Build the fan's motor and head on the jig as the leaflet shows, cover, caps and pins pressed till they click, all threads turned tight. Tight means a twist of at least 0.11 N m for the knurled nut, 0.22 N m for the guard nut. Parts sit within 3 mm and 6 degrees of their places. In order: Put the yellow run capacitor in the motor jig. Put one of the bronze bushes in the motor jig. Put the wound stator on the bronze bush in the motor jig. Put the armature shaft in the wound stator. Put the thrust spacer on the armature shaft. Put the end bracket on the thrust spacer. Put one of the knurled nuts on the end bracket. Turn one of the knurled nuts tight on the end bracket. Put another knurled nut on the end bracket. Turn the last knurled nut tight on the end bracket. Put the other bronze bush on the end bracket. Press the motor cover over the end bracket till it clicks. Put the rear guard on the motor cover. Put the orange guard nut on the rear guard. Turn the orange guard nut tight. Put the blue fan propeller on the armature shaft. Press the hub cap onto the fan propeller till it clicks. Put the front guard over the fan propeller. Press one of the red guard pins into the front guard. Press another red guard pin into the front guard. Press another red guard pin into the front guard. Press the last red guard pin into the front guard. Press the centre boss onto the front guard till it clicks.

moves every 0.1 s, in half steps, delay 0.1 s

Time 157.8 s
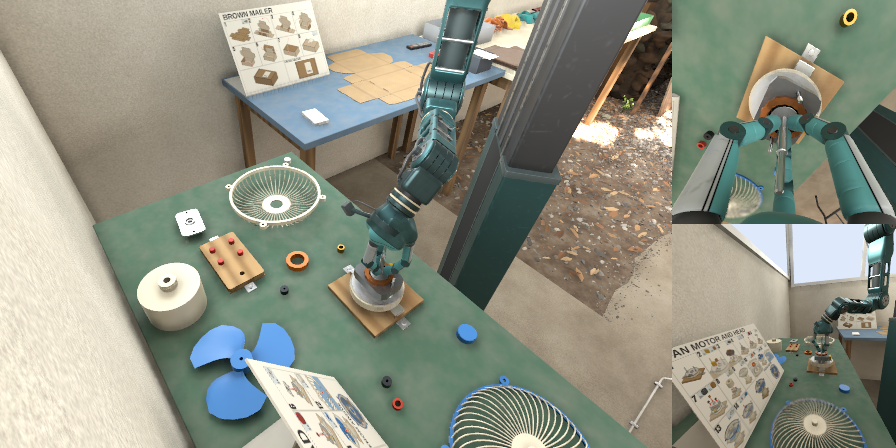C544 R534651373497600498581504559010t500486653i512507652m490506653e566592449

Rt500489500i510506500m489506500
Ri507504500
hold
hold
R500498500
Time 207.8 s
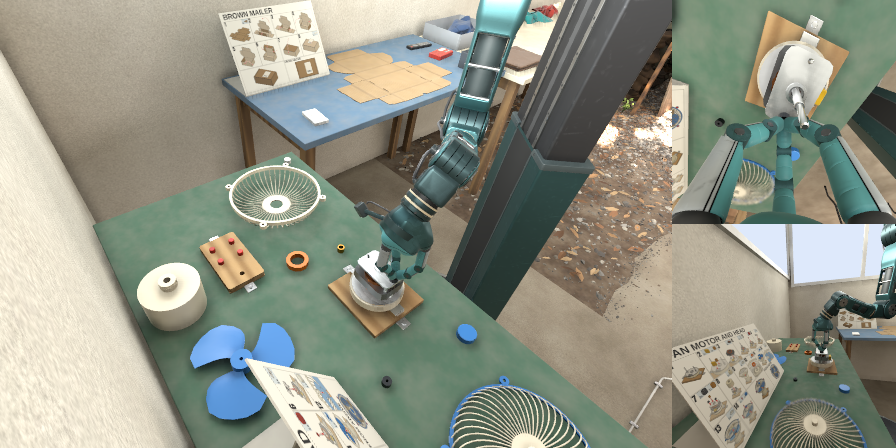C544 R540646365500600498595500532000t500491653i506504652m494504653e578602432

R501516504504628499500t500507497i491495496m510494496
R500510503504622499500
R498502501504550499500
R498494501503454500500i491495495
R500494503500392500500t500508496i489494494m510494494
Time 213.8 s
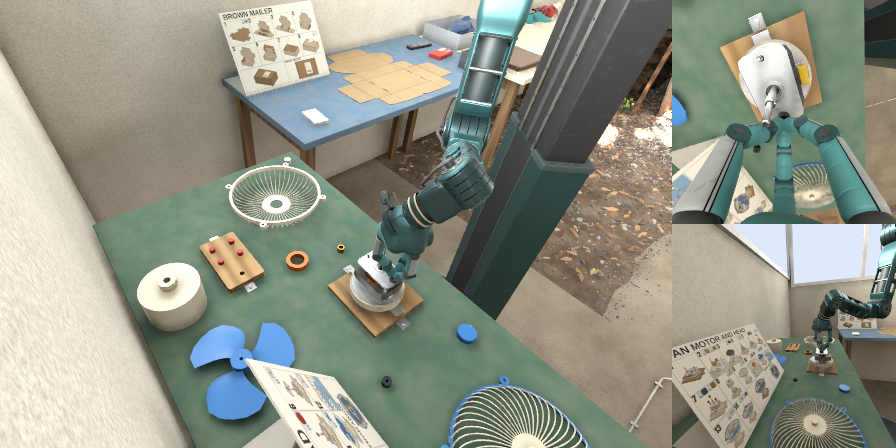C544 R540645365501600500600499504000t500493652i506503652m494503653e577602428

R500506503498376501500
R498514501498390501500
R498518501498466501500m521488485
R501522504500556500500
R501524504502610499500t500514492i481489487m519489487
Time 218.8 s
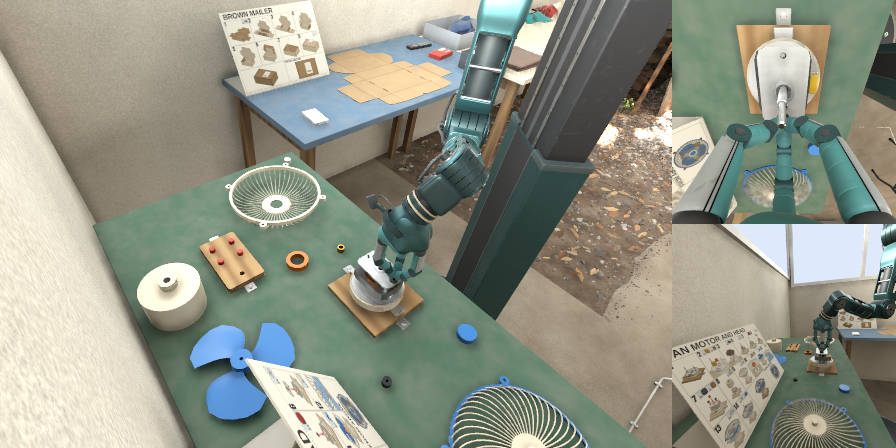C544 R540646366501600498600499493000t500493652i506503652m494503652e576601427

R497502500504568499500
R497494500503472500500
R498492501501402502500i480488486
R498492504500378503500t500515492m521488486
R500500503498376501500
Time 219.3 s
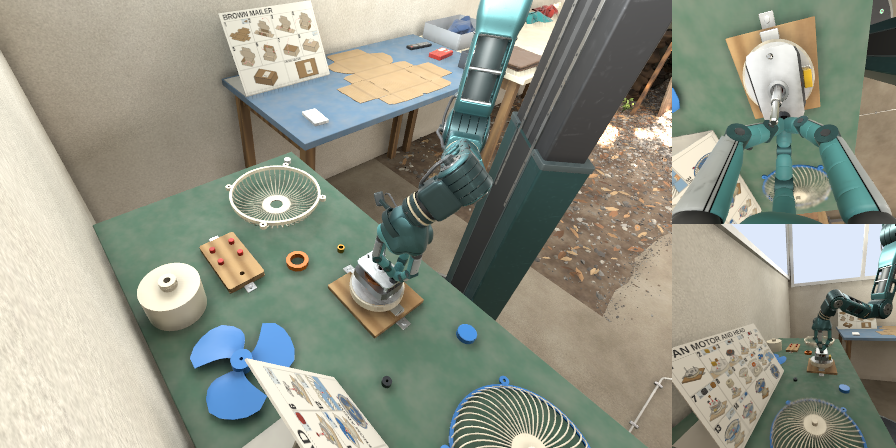C544 R540645365501600500598499517000t500493652i506503652m494503653e577602429

R500510503498378501500
R498518501498430501500
R500520503498522501500m521488485
R501522504502592499500t500513492i482490488m518490487
R500522503504622499500t500511494i485491491m515492491
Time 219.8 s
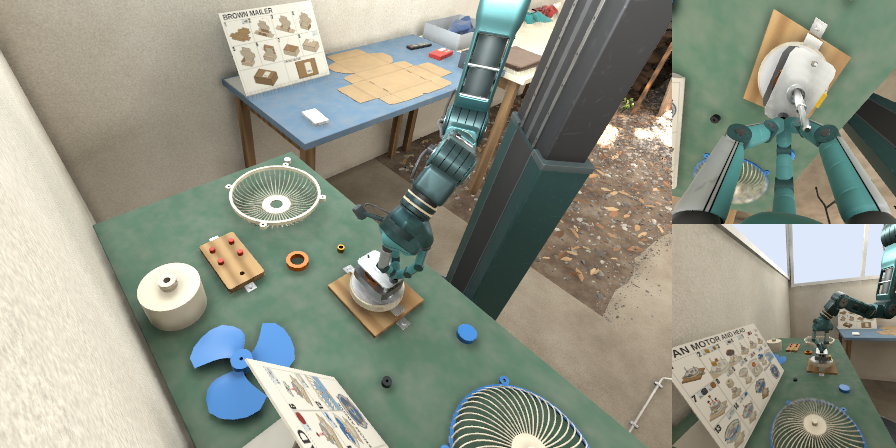C544 R540646366501600498591500541000t500493652i506503652m495503652e578602434

R498518501504628499500t500515491i480488486m520488486
R498512501504630499500
R497504500503586500500
R497496500503492500500
R497492500501414502500
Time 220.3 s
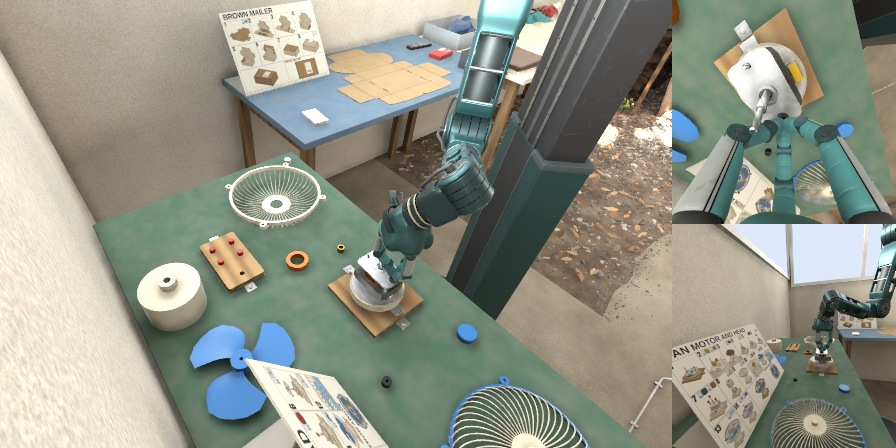C544 R540646365501600499596499471000t500493652i506503652m494503653e575601423

R498492504501380502500
R498498504498376501500
R500508503498378501500
R500516500498414501500
R500520500498502501500
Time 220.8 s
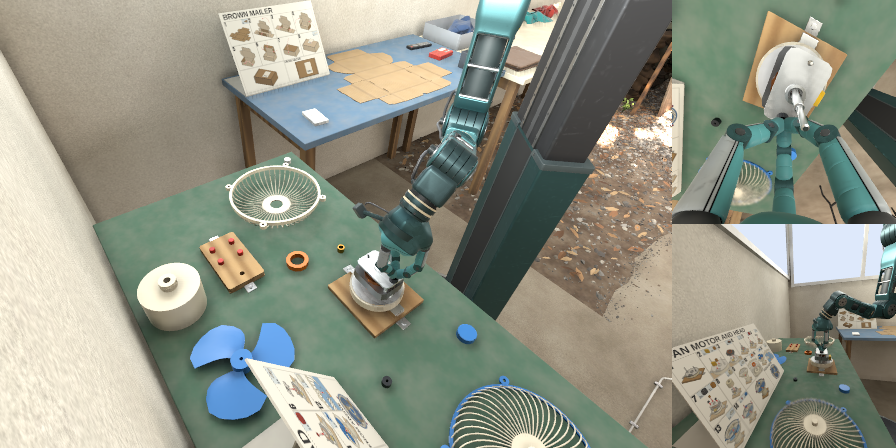C544 R540646366500600500576500565000t500493652i506503652m495503652e579603436

R500522503500582500500t500514492i481489487m519489487
R500522503502620499500t500508496i489494493m511493493
R500520503504628499500t500503498i494497497m506497497
R498518501504630499500t500509495i487493492m513492492
R498514501504614499500t500515492i481489487m520489487
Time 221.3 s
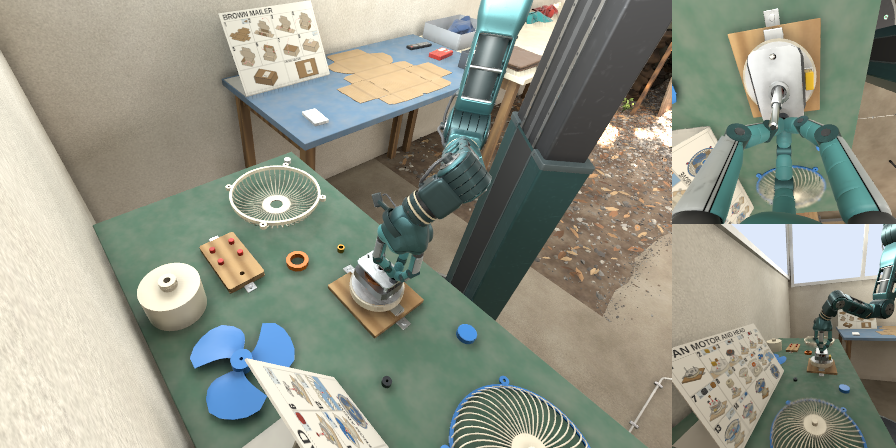C544 R540646366501600499598499480000t500493652i506503652m494503652e576601424

R497514503503570500500i480488487m521488487
hold
R498514504503508500500m521488486
hold
hold
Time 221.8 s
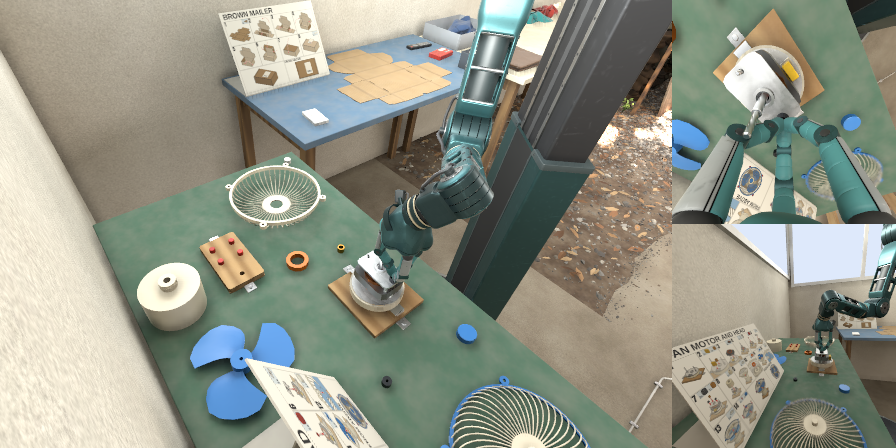C544 R540646365500600498587499451000t500493652i506503652m495503652e574600419

R498502501503452500500
R497494500503402500500
R497492500501378502500
R497494503498376501500
R501504504498376501500
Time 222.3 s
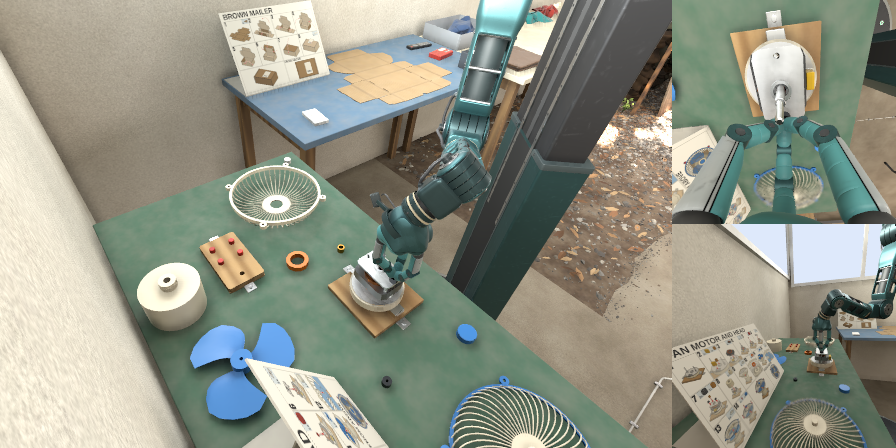C544 R540645365501600500597498526000t500493652i506503653m494503653e577602431

R500514503497388503500
R498518501498466501500
R500522503500556500500
R501522504502610499500t500511494i485492490m515491490
R500522503503624500500t500504498i494497497m506496497
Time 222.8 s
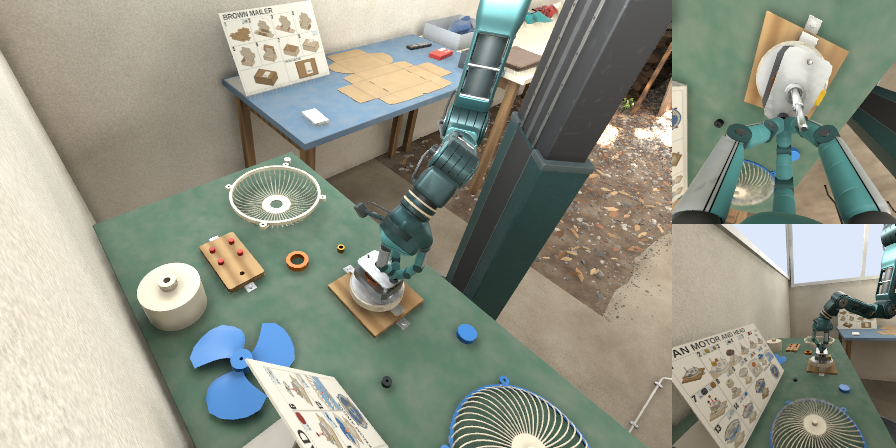C544 R540646366501600498595500532000t500493652i506503652m495503653e578602433

R498516501504628499500i494496497
R498510501504624499500t500510495i487492492m514492492
R497502500503550500500t500516491i480488486m521488486
R497494500503456500500
R497492500501394502500
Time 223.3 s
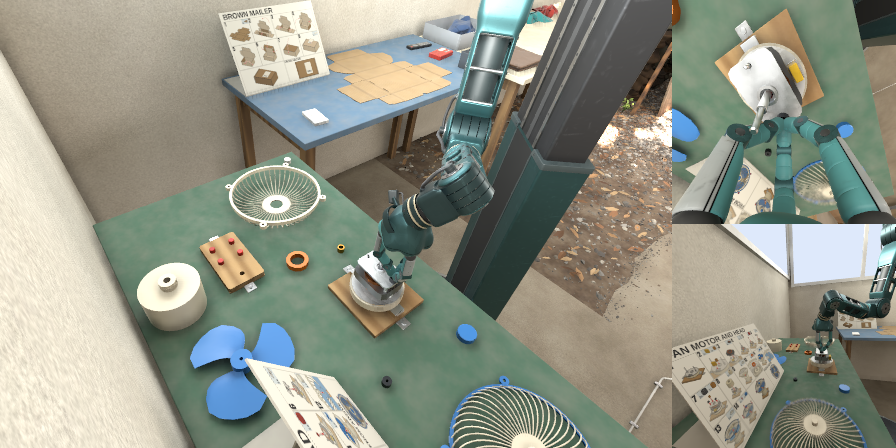C544 R540646365501600499598499478000t500493652i506503652m494503653e576601424

R498494504501376502500m521488485
R501502504498376501500
R500512503498380501500
R498518501498448501500
R500520503498540501500
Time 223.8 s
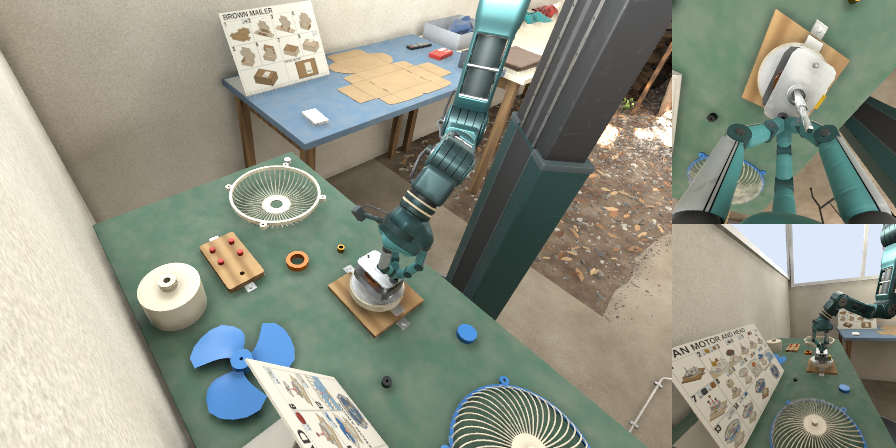C544 R540646366500600500576500565000t500493652i506503652m495503653e579603436

R500522503502602499500t500512493i484491489m516491489
R500522503503624497500t500505498i492495496m508495496
R498518501504630499500t500506497i491495495m509495495
R497510500504630499500t500511494i485491490m516491490
R497502500503568500500t500515491i480488486m520488486
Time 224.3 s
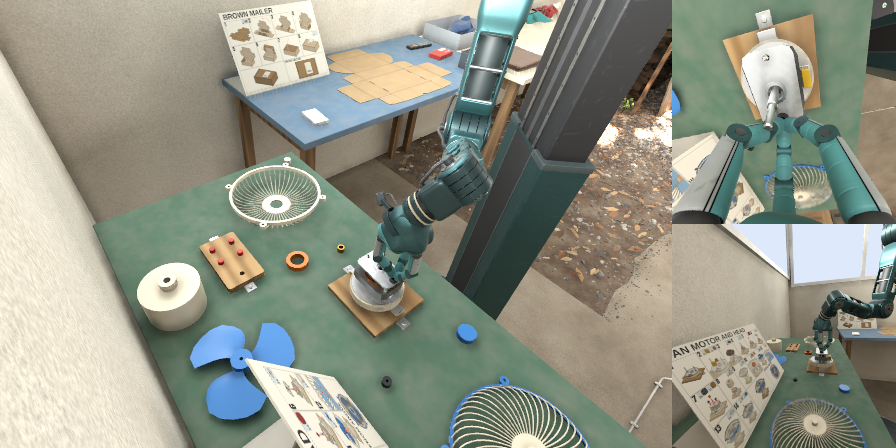C544 R540646366501600499596499471000t500493652i506503652m494503652e575601423

R497494500503472500500m521488486
R497492500501402502500
R497492503500378503500
R499500506498376501500
R500510503498378501500m521488485
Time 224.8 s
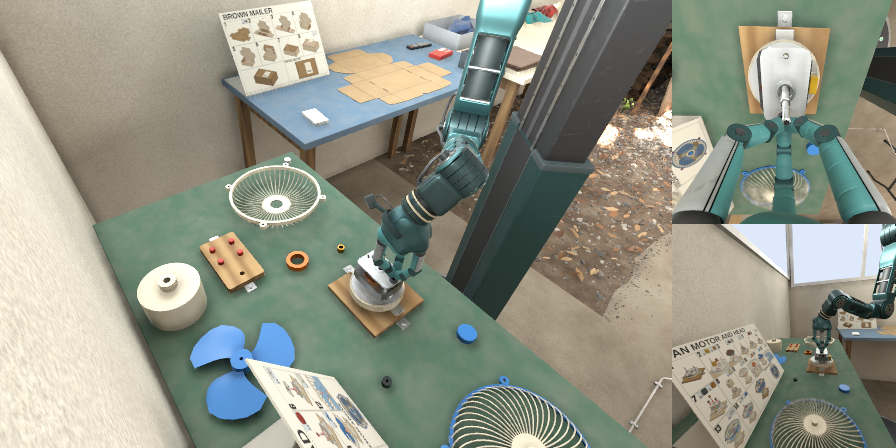C544 R540646366501600501588499548000t500493652i506503652m495503653e578602432

R500518500498430501500
R500520500498522501500
R500522503500592500500
R500522503502622499500t500510495i486492492m514492492
R498518501504628499500t500503498i495497497m505497497
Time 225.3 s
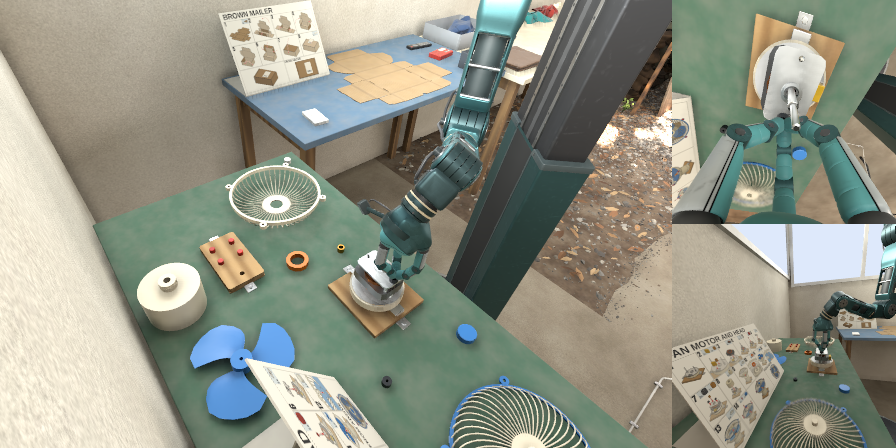C544 R540646366501600498600500509000t500493652i506503652m495503652e577602431

R497512500504630499500t500507496i489494494m511494494
R497504500504586499500t500513492i483490488m518490488
R497496500503492500500t500516491i480488486m520488486
R497492500501414502500t500516492m521488486
R498492501500380503500
